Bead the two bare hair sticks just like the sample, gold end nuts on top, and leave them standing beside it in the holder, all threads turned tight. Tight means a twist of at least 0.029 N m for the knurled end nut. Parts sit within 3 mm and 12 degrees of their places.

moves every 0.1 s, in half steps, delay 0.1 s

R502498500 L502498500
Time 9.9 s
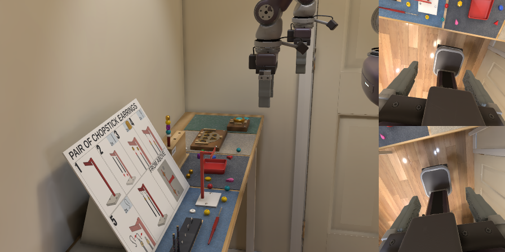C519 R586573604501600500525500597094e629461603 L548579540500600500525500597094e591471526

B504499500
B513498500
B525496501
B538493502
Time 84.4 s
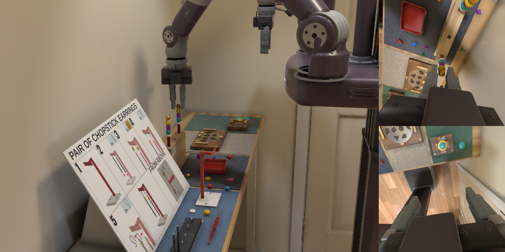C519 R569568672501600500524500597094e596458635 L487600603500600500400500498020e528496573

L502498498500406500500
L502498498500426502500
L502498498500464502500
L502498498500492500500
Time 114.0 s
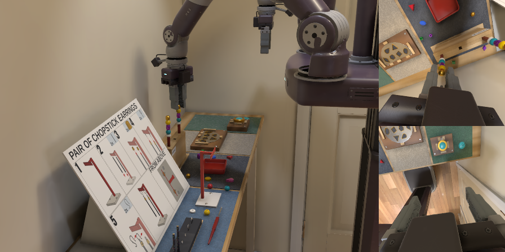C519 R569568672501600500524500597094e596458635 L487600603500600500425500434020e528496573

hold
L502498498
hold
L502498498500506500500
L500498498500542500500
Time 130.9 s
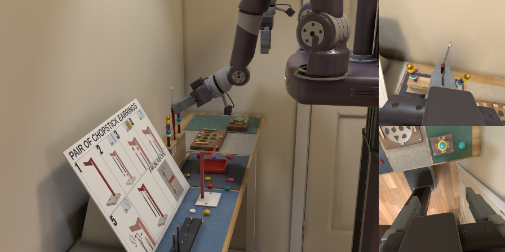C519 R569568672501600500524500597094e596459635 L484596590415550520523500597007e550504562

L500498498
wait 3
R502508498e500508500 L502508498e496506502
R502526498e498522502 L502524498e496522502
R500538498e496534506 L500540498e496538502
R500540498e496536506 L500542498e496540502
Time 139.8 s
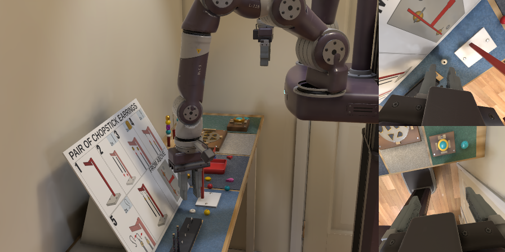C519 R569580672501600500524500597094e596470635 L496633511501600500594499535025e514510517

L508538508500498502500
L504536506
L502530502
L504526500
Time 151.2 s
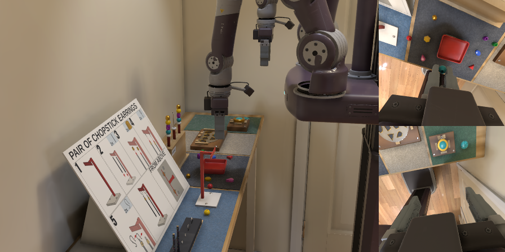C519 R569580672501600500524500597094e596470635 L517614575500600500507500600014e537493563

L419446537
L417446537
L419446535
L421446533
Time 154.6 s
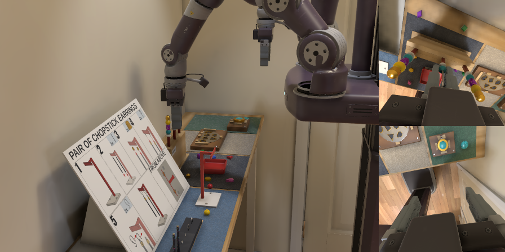C519 R569580672501600500524500597094e596470635 L486612589500600501507499600014e525503566

hold
hold
hold
L506494498
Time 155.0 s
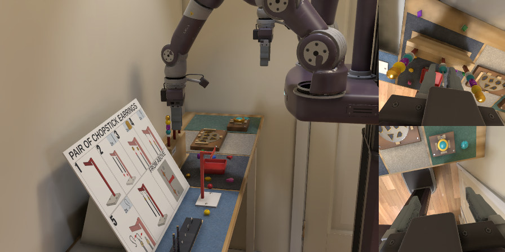C519 R569580672501600500524500597094e596470635 L486612589500600500507500600026e525503566

L526482497
L548474498
L566498502500502502500
L574532509500506502500
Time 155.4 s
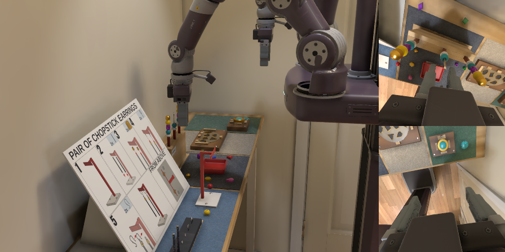C519 R569580672501600500524500597094e596470635 L493609589499600501507499600026e529498566

L565554522500506504500
L547566534500506504508
L524570549502506504500
L506566558502508506500
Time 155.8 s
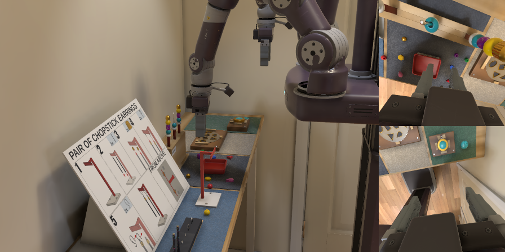C519 R569580672501600500524500597094e596470635 L505622595497600500512500599034e532502573

L496554554502506506500
L493538542502504504500
L495520522
hold
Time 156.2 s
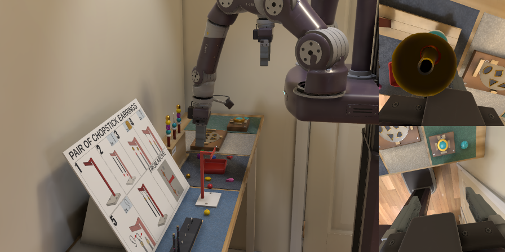C519 R569580672501600500524500597094e596470635 L504633606494600501516500599034e532514582

hold
hold
hold
hold
L504498492498510492500
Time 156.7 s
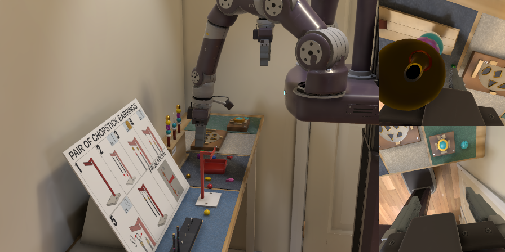C519 R569580672501600500524500597094e596470635 L504633606493600501516500599034e531515583

L508500488498518486500
L506500490500512490500
L504498494500504498500
hold
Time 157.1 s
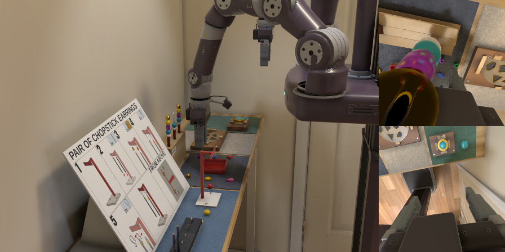C519 R569580672501600500524500597094e596470635 L505633604500600500524500597034e530516582

hold
L500498500500500500488
hold
L502500498
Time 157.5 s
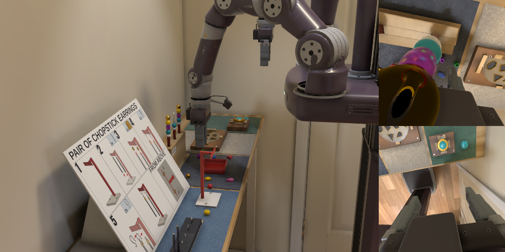C519 R569580672501600500524500597094e596470635 L505633604500600500524500597022e530515582

hold
L502502496
L502518498
L502534498
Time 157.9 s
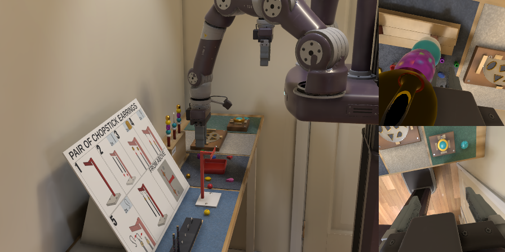C519 R569580672501600500524500597094e596470635 L505633604500600500524500597022e530516582

L502538498500500500500
L502534498
L502528498
L502524496
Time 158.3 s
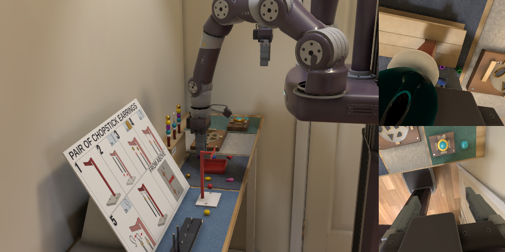C519 R569580672501600500524500597094e596470635 L505640604500600500524500597022e528522583

L502516498
L502508498
hold
L502502498
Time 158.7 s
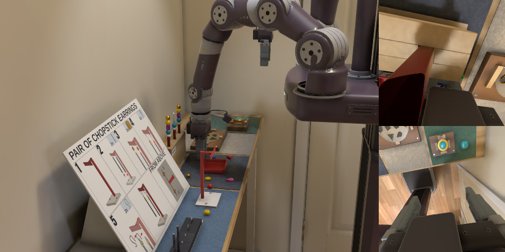C519 R569580672501600500524500597094e596470635 L505645604500600500524500597022e527526584

hold
hold
L502500498
L502498498500500500478
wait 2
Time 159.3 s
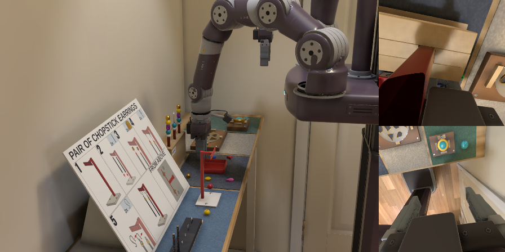C519 R569580672501600500524500597094e596470635 L505645604500600500524500597012e527526584

hold
L500494498
L500470498
L500442498
L500422488
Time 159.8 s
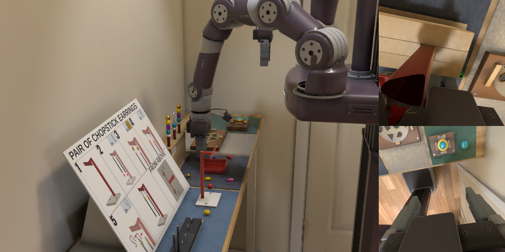C519 R569580672501600500524500597094e596470635 L505644604500600500524500597011e528523584

L499414478
L497410470
L495410464
L493412462
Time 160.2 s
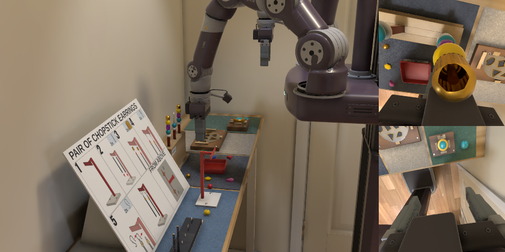C519 R569580672501600500524500597094e596470635 L504627601499600501524500597011e531508577

L491412462
L483414465
L471416467
L451430474
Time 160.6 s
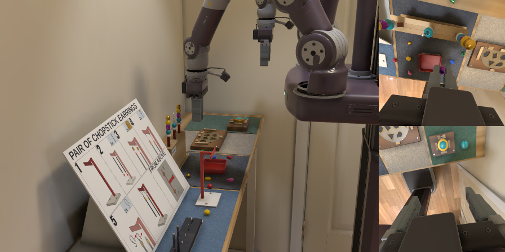C519 R569580672501600500524500597094e596470635 L502606593500600501524500597011e536494568

L435446480
L434468488
L446486494
L470494497
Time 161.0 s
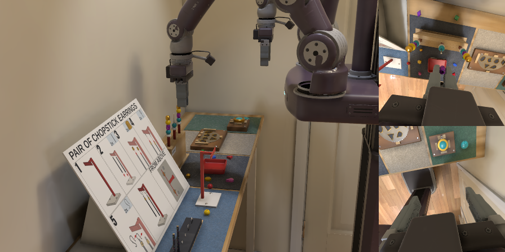C519 R569580672501600500524500597094e596470635 L490594589501600500524500597011e533491562

L492498498
hold
hold
L502514498
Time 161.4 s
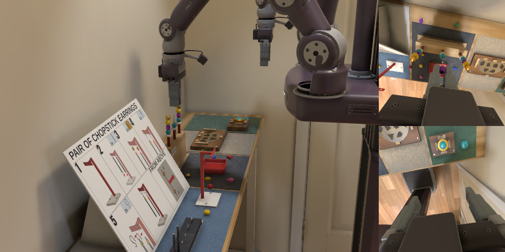C519 R569580672501600500524500597094e596470635 L486593588500600500524500597011e532492562

L504528498
L504528498
L504520498
L502522498
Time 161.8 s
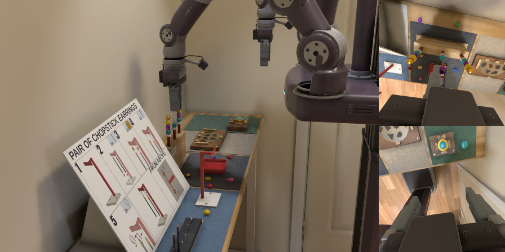C519 R569580672501600500524500597094e596470635 L486598588500600500524500597011e530495563

L502530500
L502538500
L502540498
L502524498
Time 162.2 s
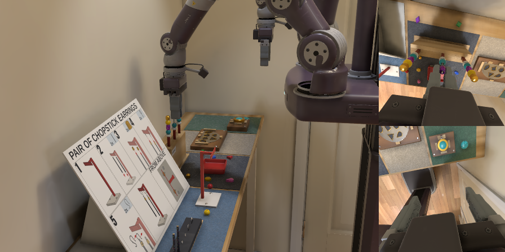C519 R569580672501600500524500597094e596470635 L486605589500600500524500597011e528499565

hold
L504498498
hold
hold
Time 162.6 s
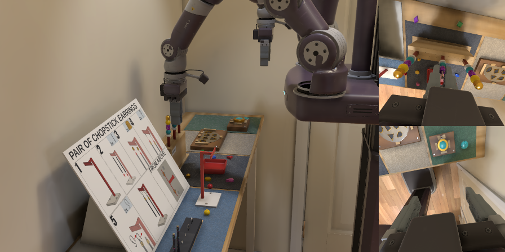C519 R569580672501600500524500597094e596470635 L486608589500600500524500597011e527500566

L502498498500500500512
L502498498
hold
hold
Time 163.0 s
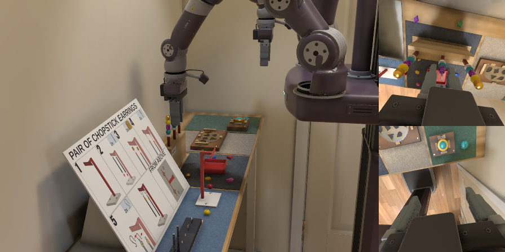C519 R569580672501600500524500597094e596470635 L486608589500600500524500597023e527500566

L506494498
L526478493
L543458484500502500500
L539436471502514500500
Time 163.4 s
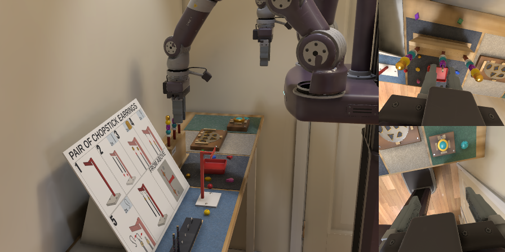C519 R569580672501600500524500597094e596470635 L490605588500600500524500597023e528498565

L525426459502524500511
L516446445502526500500
L512472436502528500500
L511486428502532502500
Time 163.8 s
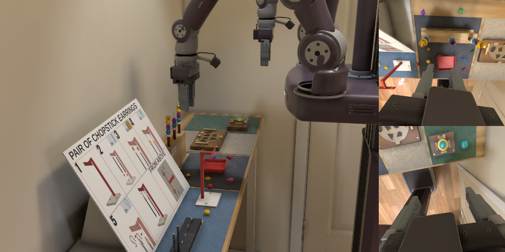C519 R569580672501600500524500597094e596470635 L495593578499600502540498591034e537487557

L511490424502534502500
L515494413502536500500
L517496405502538502500
L516496399500538502500
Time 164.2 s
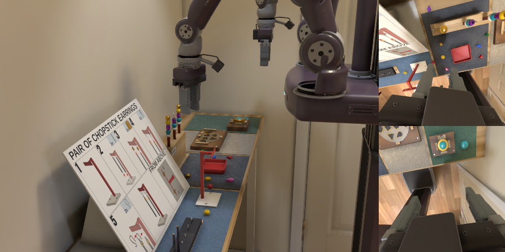C519 R569580672501600499524500597094e596470635 L497591561499600505563497578034e540482547

L518498395500538502500
L518500395502536502500
L518502395502536502500
L517508401500538502500
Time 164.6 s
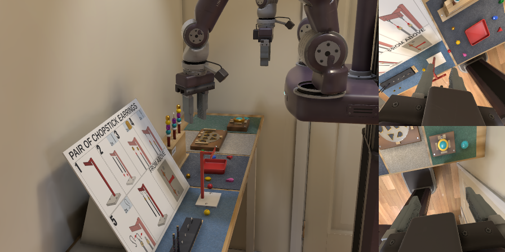C519 R569580672501600500524500597094e596470635 L501591539499600508582496557034e543480536

L515516409500538502500
L515528419500538502500
L514538429500538502500
L512550442500538502500
